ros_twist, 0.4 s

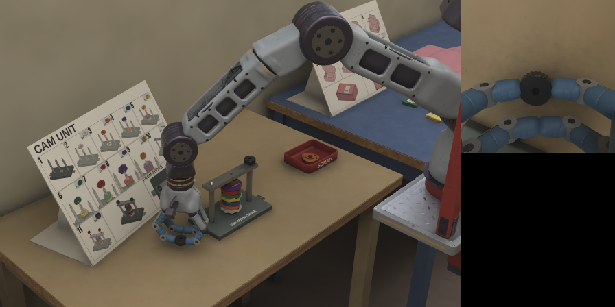R 684 539 796, 0 0 -100, 84 54 0, 21, tips 18 -20 131, 18 17 131, -18 7 127, -18 -5 126. Base. Camera -291 1374 1746, 61 -62 -49, -71 -70 1

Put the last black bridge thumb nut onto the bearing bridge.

twist: {linear: {x: -0.001, y: -0.004, z: 0.116}, angular: {x: 0.00, y: -0.01, z: 1.72}}
gripper: {position: 0.006}
thumb: {thumb_x: 0.000, thumb_y: 0.000, thumb_z: 0.000}
index: {index_x: 0.000, index_y: 0.000, index_z: 0.000}
middle: {middle_x: 0.000, middle_y: 0.000, middle_z: 0.000}
ring: {ring_x: 0.000, ring_y: 0.000, ring_z: 0.000}
cmd_vel: {linear: {x: 0.000, y: 0.000}, angular: {z: 0.000}}
